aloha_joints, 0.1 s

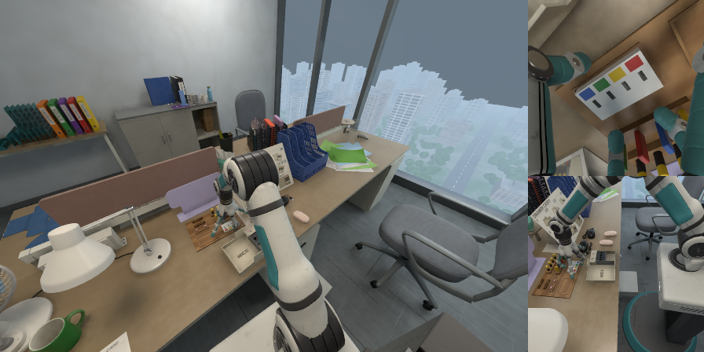R joints 2 38 97 0 45 -6, 624 -20 802, 0 0 -100, 100 6 0, 83, tips 0 -49 147, 108 -35 133, 29 40 146, -29 40 147, -113 -37 129. Torso joints 589. Base. Camera 17 141 1550, 68 -42 -60, -52 -85 0
[0.038, 0.662, 1.686, 0.002, 0.793, -0.099, 0.52, 0.000, -0.049, 0.147, 0.108, -0.035, 0.133, 0.029, 0.040, 0.146, -0.029, 0.040, 0.147, -0.113, -0.037, 0.129, 0.589, 0.000, 0.000, 0.000]

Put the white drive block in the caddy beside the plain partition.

[0.038, 0.666, 1.688, 0.002, 0.786, -0.099, 0.52, 0.000, -0.049, 0.147, 0.112, -0.036, 0.129, 0.029, 0.040, 0.146, -0.029, 0.040, 0.147, -0.113, -0.037, 0.129, 0.589, 0.000, 0.000, 0.000]
